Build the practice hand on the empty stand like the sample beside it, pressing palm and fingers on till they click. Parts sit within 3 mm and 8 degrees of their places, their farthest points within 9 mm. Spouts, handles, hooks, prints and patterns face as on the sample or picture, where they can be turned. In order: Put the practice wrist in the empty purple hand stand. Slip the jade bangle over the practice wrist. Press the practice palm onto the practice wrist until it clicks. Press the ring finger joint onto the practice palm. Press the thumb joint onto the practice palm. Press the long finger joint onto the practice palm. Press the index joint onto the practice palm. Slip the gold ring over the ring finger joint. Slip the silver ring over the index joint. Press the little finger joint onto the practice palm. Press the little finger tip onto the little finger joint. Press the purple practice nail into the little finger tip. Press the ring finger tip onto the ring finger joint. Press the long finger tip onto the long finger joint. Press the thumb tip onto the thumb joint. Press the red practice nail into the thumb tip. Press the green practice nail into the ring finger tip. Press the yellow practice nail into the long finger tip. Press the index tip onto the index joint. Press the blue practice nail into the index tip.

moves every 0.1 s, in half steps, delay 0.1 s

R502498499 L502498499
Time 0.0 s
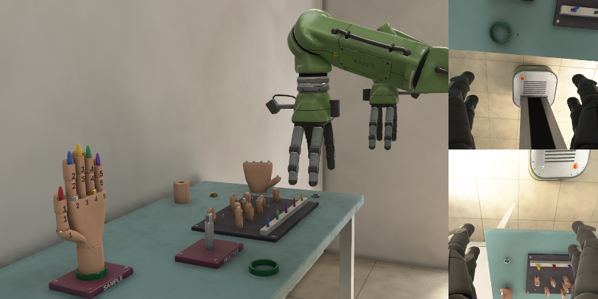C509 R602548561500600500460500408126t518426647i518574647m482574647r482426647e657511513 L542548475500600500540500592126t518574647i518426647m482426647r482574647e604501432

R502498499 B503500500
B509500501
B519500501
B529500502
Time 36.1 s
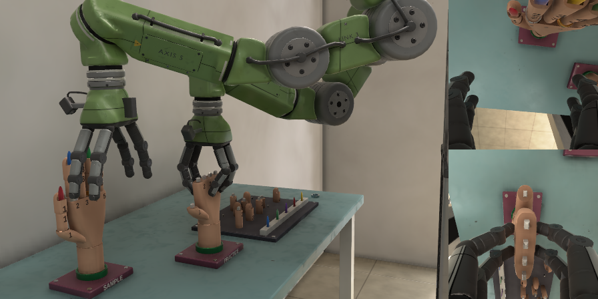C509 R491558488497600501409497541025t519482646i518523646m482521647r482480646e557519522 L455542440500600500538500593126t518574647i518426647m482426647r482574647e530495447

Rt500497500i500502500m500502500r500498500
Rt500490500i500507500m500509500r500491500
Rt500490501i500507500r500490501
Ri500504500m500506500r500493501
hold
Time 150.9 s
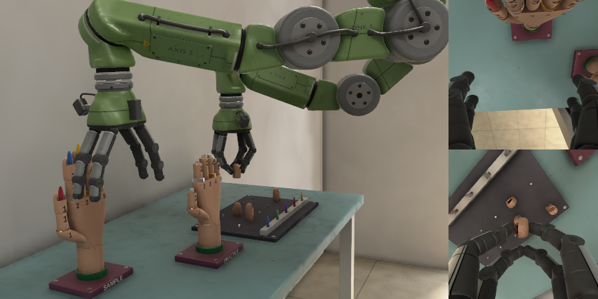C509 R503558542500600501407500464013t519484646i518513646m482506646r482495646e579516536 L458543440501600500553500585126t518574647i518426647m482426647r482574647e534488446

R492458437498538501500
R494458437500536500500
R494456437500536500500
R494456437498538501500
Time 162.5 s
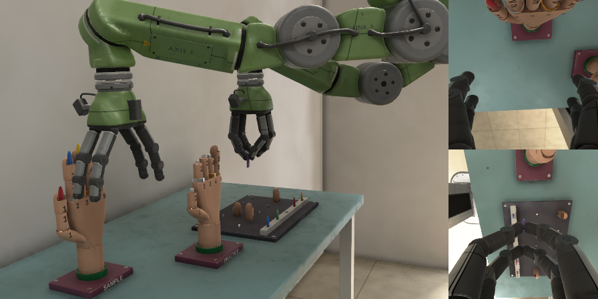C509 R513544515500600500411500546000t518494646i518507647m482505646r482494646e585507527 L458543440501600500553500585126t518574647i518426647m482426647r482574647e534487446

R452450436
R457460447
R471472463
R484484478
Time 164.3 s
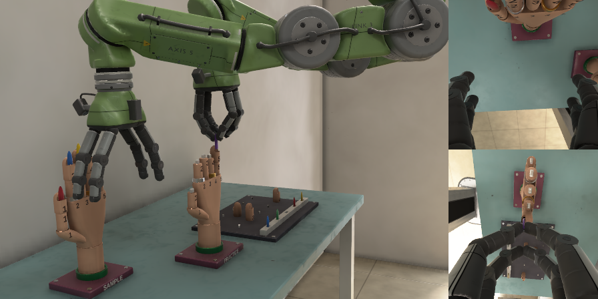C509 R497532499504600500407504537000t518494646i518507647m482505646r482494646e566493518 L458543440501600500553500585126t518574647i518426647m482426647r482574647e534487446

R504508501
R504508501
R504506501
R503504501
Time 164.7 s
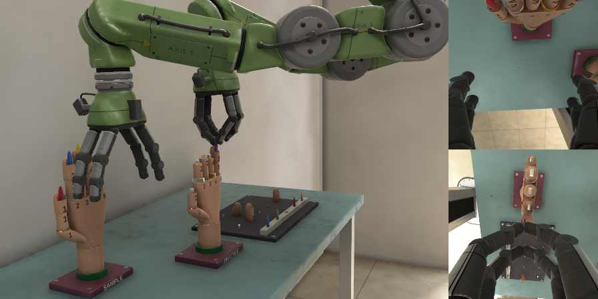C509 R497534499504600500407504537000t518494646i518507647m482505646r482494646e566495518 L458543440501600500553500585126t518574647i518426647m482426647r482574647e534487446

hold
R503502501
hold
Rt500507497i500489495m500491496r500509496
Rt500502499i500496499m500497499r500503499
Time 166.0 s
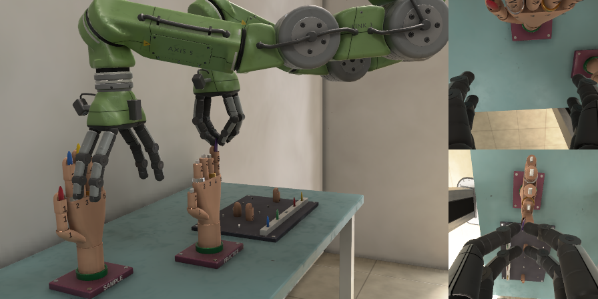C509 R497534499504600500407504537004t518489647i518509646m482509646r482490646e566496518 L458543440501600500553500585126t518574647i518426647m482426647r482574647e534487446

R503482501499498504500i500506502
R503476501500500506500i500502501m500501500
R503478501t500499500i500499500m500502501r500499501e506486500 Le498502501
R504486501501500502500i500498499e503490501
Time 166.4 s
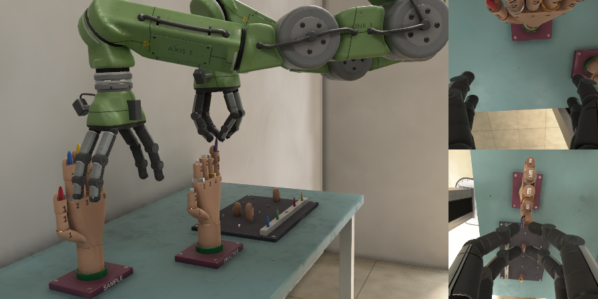C509 R497531500501600500407501537010t518489646i518514647m482510646r482490646e567495518 L458543440501600500553500585126t518574647i518426647m482426647r482574647e534487446

R504494501501500502500e500496500
Rr500499500
Rt500503500i500497500m500497500r500503500
Rt500505500i500496500m500495500r500505500
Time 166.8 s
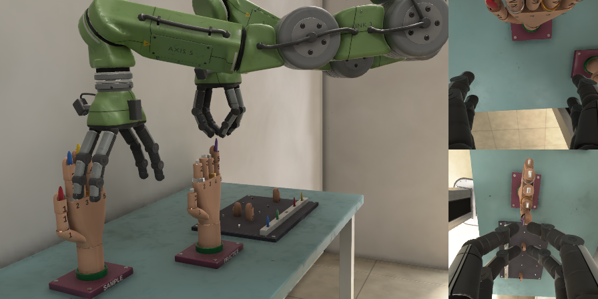C509 R497530499500600500407500537008t518488646i518512646m482511647r482489647e567494518 L458543440501600500553500585126t518574647i518426647m482426647r482574647e534488446

Ri500496500m500495500
Rt500505500i500495500m500495500r500505500
Rt500504500i500495500m500496500r500504500
R503504501t500501500i500498500m500498499r500501499
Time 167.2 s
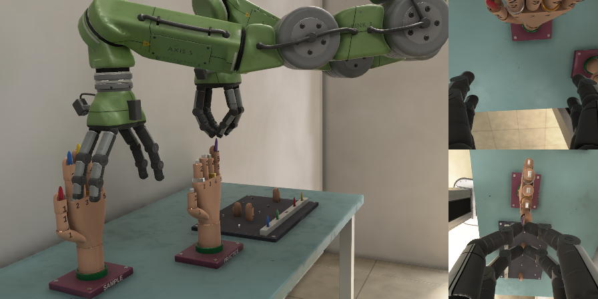C509 R497530499500600500407500537000t518493647i518509646m482507647r482493647e567494518 L458543440501600500553500585126t518574647i518426647m482426647r482574647e534488446

R502508499t500504498i500494497m500492497r500508497
R502510499i500494497
R503508501
R505510503t500504498i500494498m500491496r500509496
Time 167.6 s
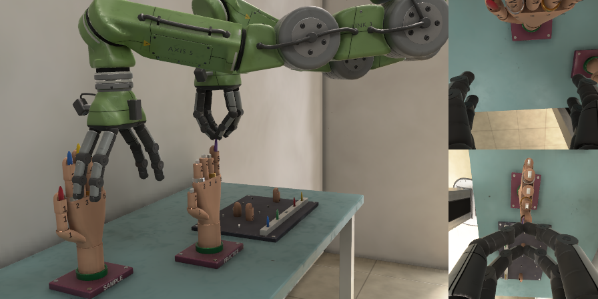C509 R497531499500600500407500537000t518495646i518506646m482506647r482494647e567495518 L458543440501600500553500585126t518574647i518426647m482426647r482574647e534488446

R504510501t500505498i500493497m500489495r500511495
hold
R503504501
hold
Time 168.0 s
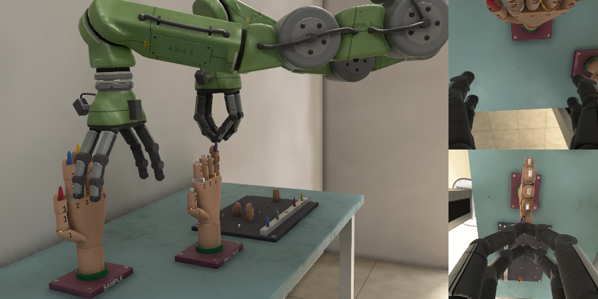C509 R497533499500600500407500537000t518496645i518505646m482506647r482494647e568496518 L458543440501600500553500585126t518574647i518426647m482426647r482574647e534488446

hold
R503490501t500502499i500497499m500495498r500505498
R506480504500498500500t500499500i500501500m500499500r500501500
R511478520500480500500t500498500i500503500m500503500r500497500
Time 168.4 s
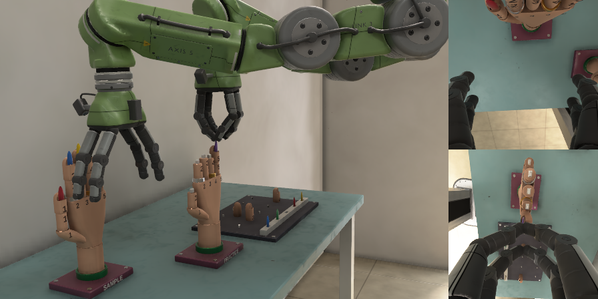C509 R497531499500600500407500537000t518495646i518505646m482506647r482494647e567495519 L458543440501600500553500585126t518574647i518426647m482426647r482574647e534488446

R519486538500460500500t500492500i500509500m500508499r500492499
R526504555500444500500t500487500i500514500m500513499r500487499
R531522563500436500500t500486501i500514501m500514500r500486500
R532532565500432500500m500510500r500490500
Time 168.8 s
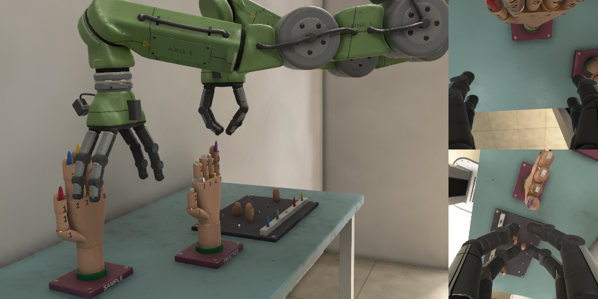C509 R501531508499600500400499506013t518485646i518515646m482514646r482485646e571493522 L458543440501600500553500585126t518574647i518426647m482426647r482574647e534488446

R529534564502430499500t500495500
R529534562502430499500
R531536561502430499500
R533538561500430500500
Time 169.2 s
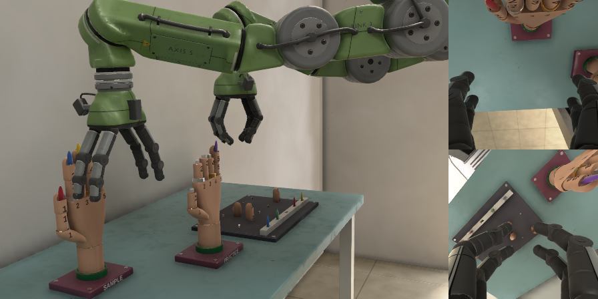C509 R507538521499600500410499457027t518478646i518522646m482522647r482478646e580497528 L458543440501600500553500585126t518574647i518426647m482426647r482574647e534488446

R533540561500430500500
R533538561502430499500
R532540559502430499500
R532540559502430499500
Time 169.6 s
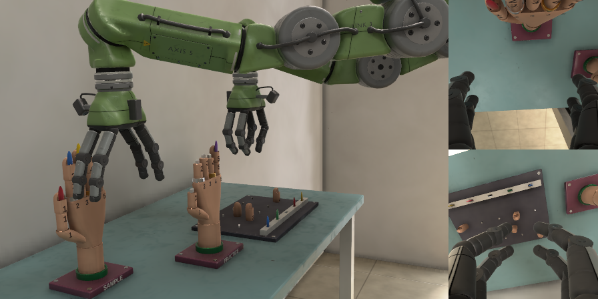C509 R513546534500600500442500418028t518478646i518522646m482522647r482478646e588500532 L458543440501600500553500585126t518574647i518426647m482426647r482574647e534488446

R532540559502430499500
R532540559500430500500
R534542558500430500500
R531542557502430499500
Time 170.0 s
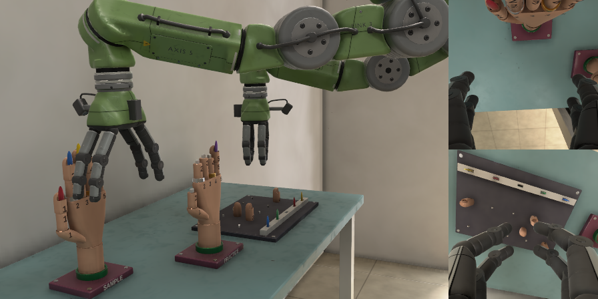C509 R519555546500600499489499401028t518478646i518522646m482522647r482478646e595502535 L458543440501600500553500585126t518574647i518426647m482426647r482574647e534488446

R532542559502430499500
R530542560502430499500
R528540558500430500500
R528542558500430500500
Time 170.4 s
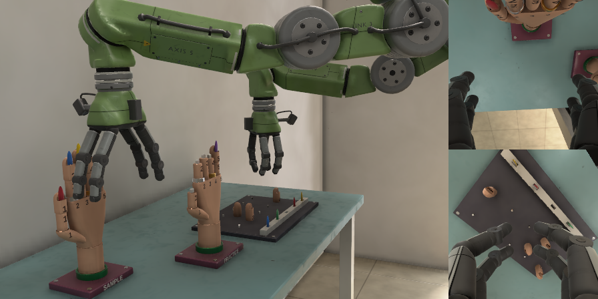C509 R525564559500600500539500408028t518478646i518522646m482522647r482478646e599504537 L458543440501600500553500585126t518574647i518426647m482426647r482574647e534488446

R528540558501432502500
R524538555503436501500
R520532548503442501500
R514524535502458499500
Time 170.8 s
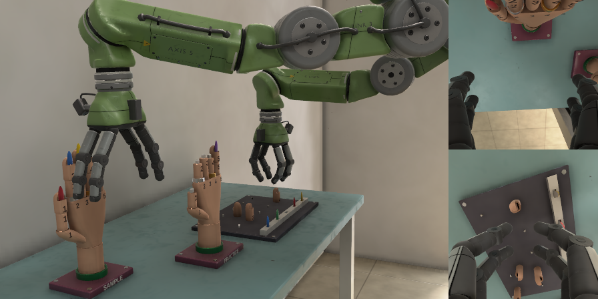C509 R530573570500600500577500436028t518478646i518522646m482522647r482478646e601505539 L458543440501600500553500585126t518574647i518426647m482426647r482574647e534488446

R510514524500474500500
R506506513
hold
hold
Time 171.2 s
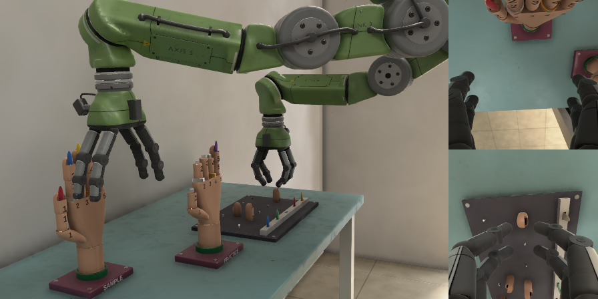C509 R532576575500600500587500450028t518478646i518522646m482522647r482478646e600505540 L458543440501600500553500585126t518574647i518426647m482426647r482574647e534488446

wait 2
R501510497500496500500e500516500
R501522497500492500500e500520500 Le500500500
R501532497e498518501
R499534498501496502500e496508501 L502496499
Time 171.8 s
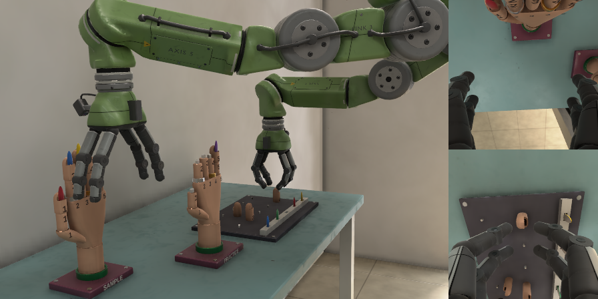C509 R532578574500600500588500452028t518478646i518522646m482522647r482478646e600508540 L458543440501600500553500585126t518574647i518426647m482426647r482574647e534488446

R503534497
R502520499
R502510499
hold
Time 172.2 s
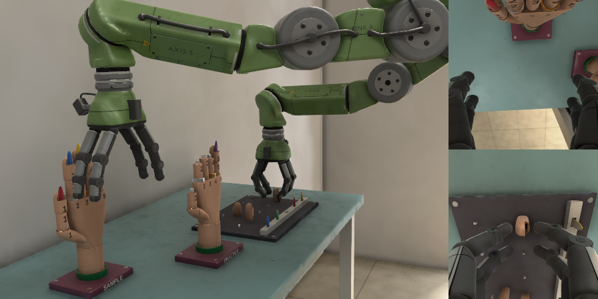C509 R532584574500600500589500454028t518478646i518522646m482522647r482478646e600509540 L458543440501600500553500585126t518574647i518426647m482426647r482574647e534488446

hold
Rt500502500i500498500m500497500r500502500
Rt500504500i500495500m500495500r500505500
Rt500504500
Rt500504500i500495500m500495500r500505500
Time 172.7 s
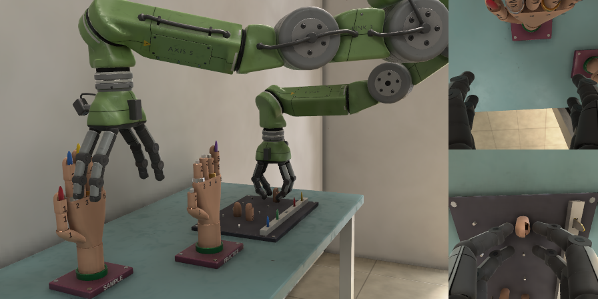C509 R531585574500600500589500454023t518481646i518519647m482519647r482480646e600510540 L458543440501600500553500585126t518574647i518426647m482426647r482574647e534488446

Rt500504500i500495500m500495500r500505500
Rt500504500i500495500m500495500r500505500
Rt500499500i500499500m500495500r500505500
Rt500499500m500495500r500505500
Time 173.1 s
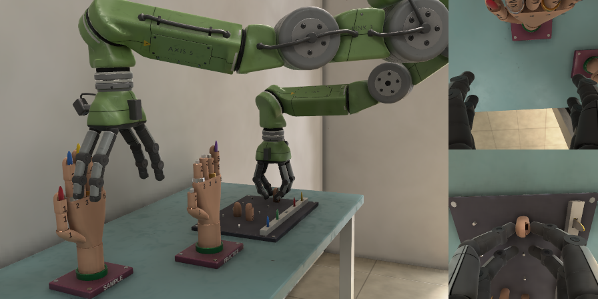C509 R531585574499600500589500454016t518484647i518516647m482514647r482486647e600510540 L458543440501600500553500585126t518574647i518426647m482426647r482574647e534488446

Rm500495500r500505500
Rm500495500r500505500
Rm500495500r500505500
Rm500495500r500505500
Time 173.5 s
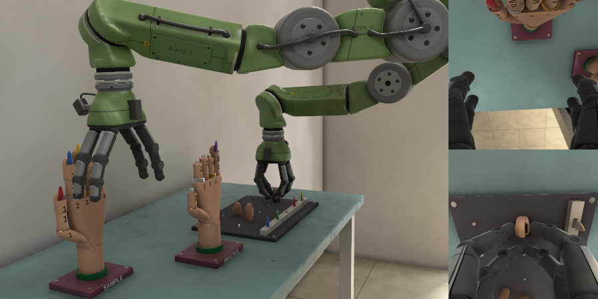C509 R531585574500600500589500454017t518482647i518516647m482508647r482491647e600510540 L458543440501600500553500585126t518574647i518426647m482426647r482574647e534488446

Rt500504499i500494498m500496498r500504498
Rt500509497i500487495m500489494r500511494
Rt500514495i500480492m500482490r500518490
Rt500514494i500481491m500482490
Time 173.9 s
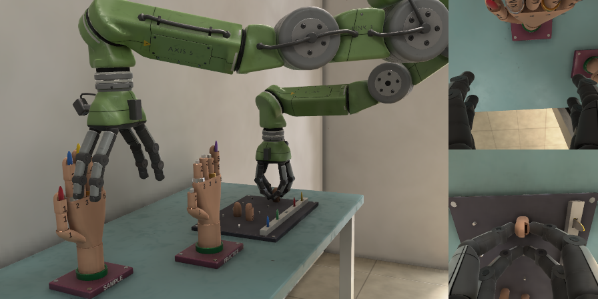C509 R531585574500600500589500454014t518484646i518514646m482506646r482494646e600510540 L458543440501600500553500585126t518574647i518426647m482426647r482574647e534488446

Rt500514494i500480491m500482490r500518490
R503492501r500518491
R502482499
R501470497
R499462492
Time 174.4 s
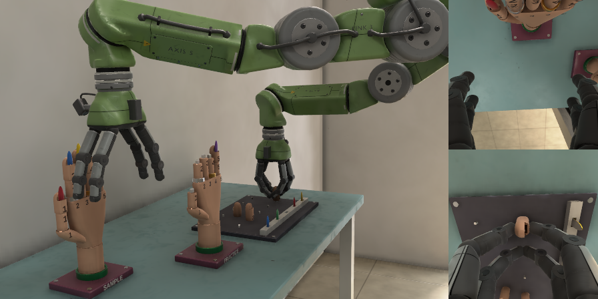C509 R532583574499600500589500454013t518485646i518513646m482505646r482494646e600509540 L458543440501600500553500585126t518574647i518426647m482426647r482574647e534488446

R489452472
R477446451
R465442432
R461440420499498498500
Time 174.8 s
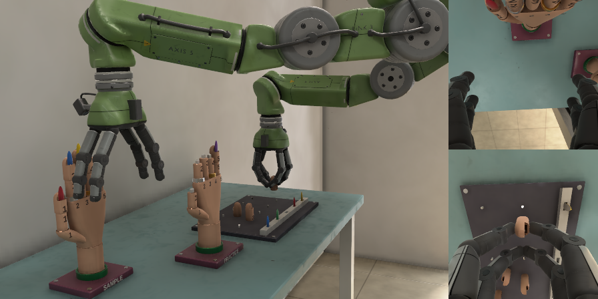C509 R529574569499600500589501454013t518485646i518513646m482505646r482494646e600507538 L458543440501600500553500585126t518574647i518426647m482426647r482574647e534488446

R458440417
R457440415
R458440417
R458440417
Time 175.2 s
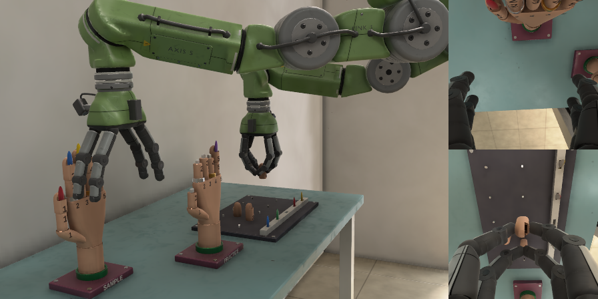C509 R520561551500600501589500455013t518485646i518513646m482505646r482494646e595503536 L458543440501600500553500585126t518574647i518426647m482426647r482574647e534488446

R456440418
R456440418
R457440419
R457438419
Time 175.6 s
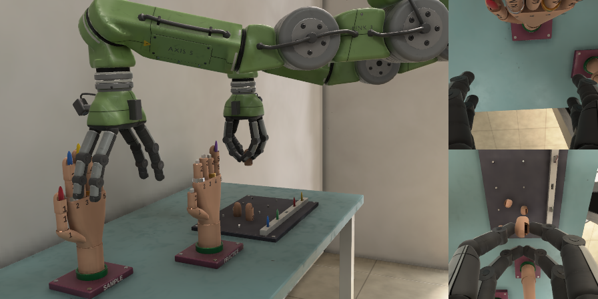C509 R510549534500600501589500455013t518485646i518513646m482505646r482494646e586497532 L458543440501600500553500585126t518574647i518426647m482426647r482574647e534488446

R457436419e446456471 Le498502501
R457438419e446452469 Le498504501
R457440419
R458442417
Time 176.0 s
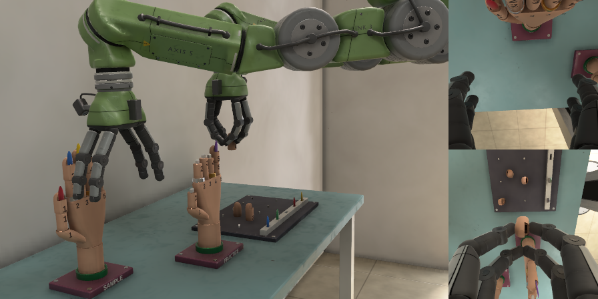C509 R500536517501600500589500455013t518485646i518513646m482505646r482494646e575489526 L458543440501600500553500585126t518574647i518426647m482426647r482574647e534488446

R462450411
R466460408
R476480413
R486496425
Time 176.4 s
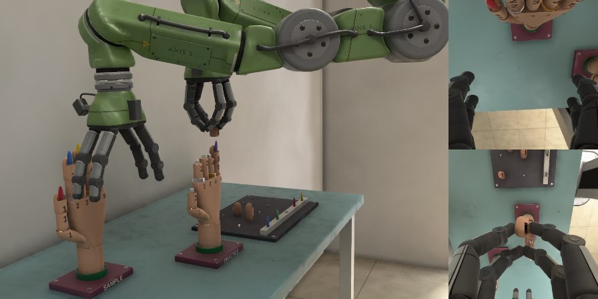C509 R491526498501600501589499455013t518485646i518513646m482505646r482494646e564480518 L458543440501600500553500585126t518574647i518426647m482426647r482574647e534488446

R497510446499500503500
R502510468
R504506488
hold
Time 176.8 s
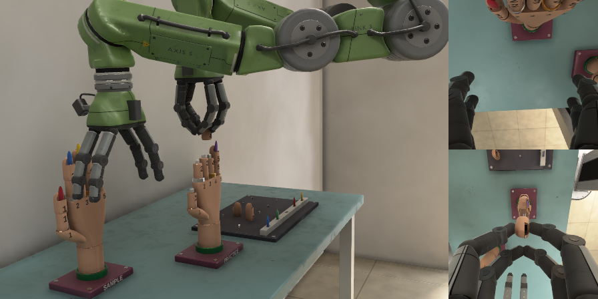C509 R489527486500600501589500455013t518485646i518513646m482505646r482494646e560479512 L458543440501600500553500585126t518574647i518426647m482426647r482574647e534488446

hold
hold
R505512503501498502500t500517493i500477490m500478488r500522488
R508524506501498504500t500526486i500465479m500467477r500533477
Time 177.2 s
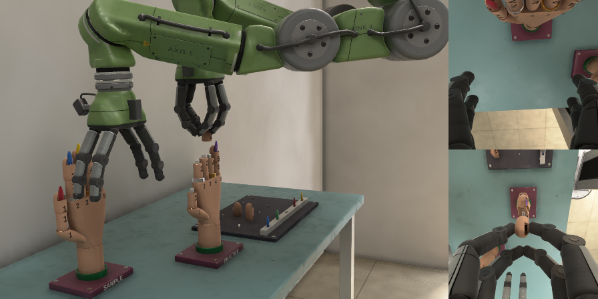C509 R489527485500600500589500455013t518485646i518513646m482505646r482494646e560480511 L458543440501600500553500585126t518574647i518426647m482426647r482574647e534488446

R510530505t500529484i500461475m500463473r500536473
R508528506501500502500i500460474m500463472r500537472
R506526504r500537473
R503524503
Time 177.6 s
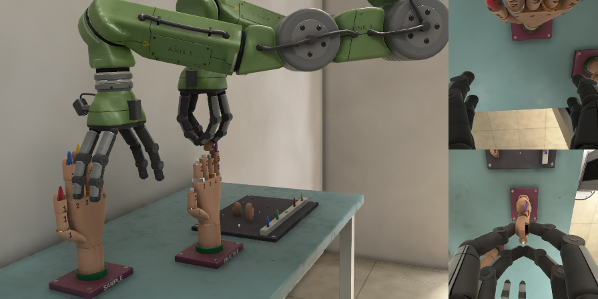C509 R490533486498600501590502455012t518486646i518513646m482504645r482495645e562484512 L458543440501600500553500585126t518574647i518426647m482426647r482574647e534488446

R503520503
R506524504
R506532504
R506534504
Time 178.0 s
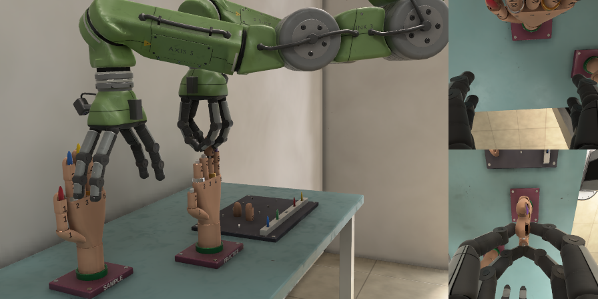C509 R490535487497600501589503455011t518486645i518513646m482504645r482495645e563486512 L458543440500600500553500585126t518574647i518426647m482426647r482574647e534488446

R506532506
hold
hold
R505516503
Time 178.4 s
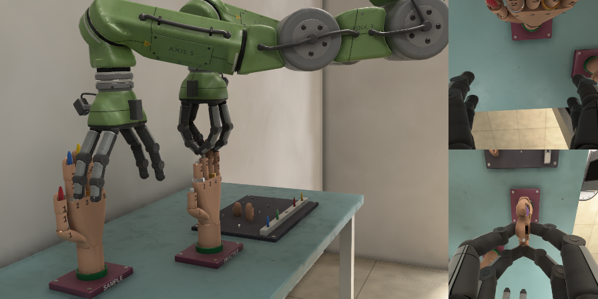C509 R490537487497600501589503455011t518486645i518513645m482504645r482495645e563487512 L458543440500600500553500585126t518574647i518426647m482426647r482574647e534488446

R504506501
R502498499
R501492497
R504490499
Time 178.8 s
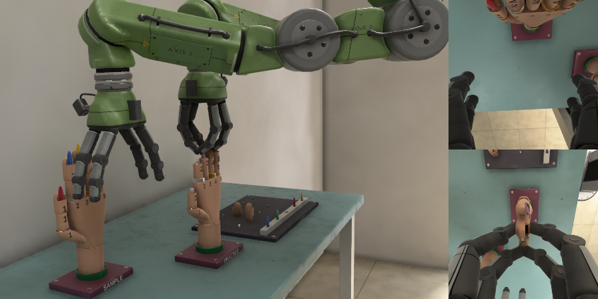C509 R490536486499600501589502455011t518486645i518514646m482504645r482495645e562486512 L458543440501600500553500585126t518574647i518426647m482426647r482574647e534488446

R504492499
hold
hold
R504498501
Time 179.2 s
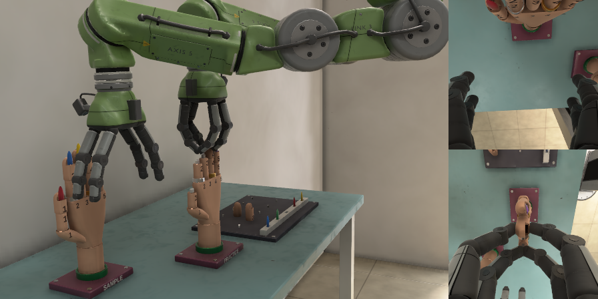C509 R490536486498600501590502455011t518486646i518513646m482504645r482495645e562486512 L458543440501600500553500585126t518574647i518426647m482426647r482574647e534488446

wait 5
Rm500464472r500536473
Rm500465472r500535473
Rt500527486i500461476m500467475r500533475
Rt500513494i500480491m500484490r500516490
Rt500499500i500499500m500503500r500497500
Ri500501500m500505500r500495500
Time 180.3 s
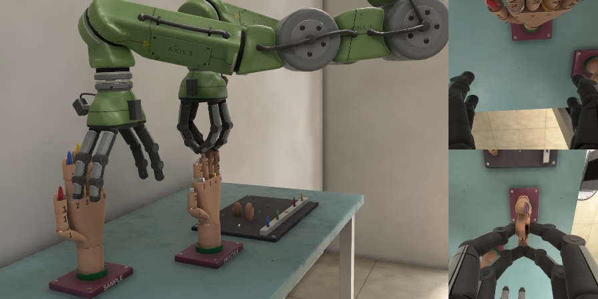C509 R490536486498600501590502455012t518485646i518514646m482505645r482495645e563486512 L458543440501600500553500585126t518574647i518426647m482426647r482574647e534488446

Rt500499500i500501500m500506501r500494501
Rt500499499i500502499
Rt500498499i500503499m500504500r500496500
Rt500492500i500508500m500512501r500488501
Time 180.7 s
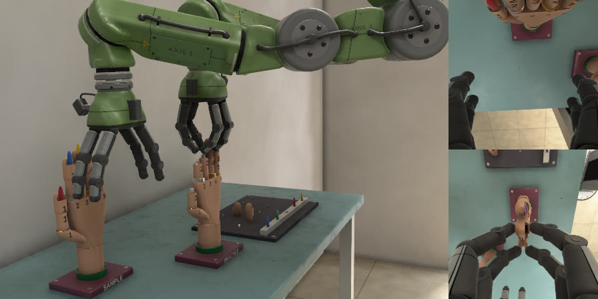C509 R490536486498600501590502456018t518483646i518516646m482510646r482489646e563486512 L458543440501600500553500585126t518574647i518426647m482426647r482574647e534488446

Ri500507501m500512501r500488501
Rt500496501i500504501
Rt500501500
R503490501t500502500
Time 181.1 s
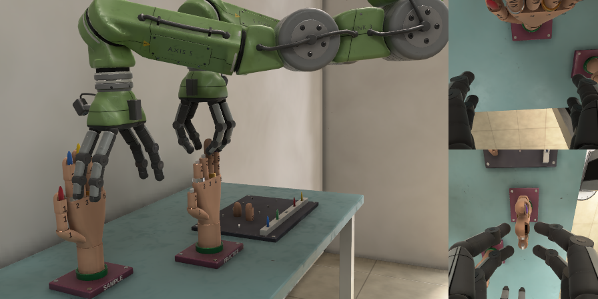C509 R490536486498600501590502455031t518476646i518523647m482522647r482478647e563486512 L458543440501600500553500585126t518574647i518426647m482426647r482574647e534488446

R503474501t500502500
R506458511
R515450527r500501500
R530464553500498500500m500499500
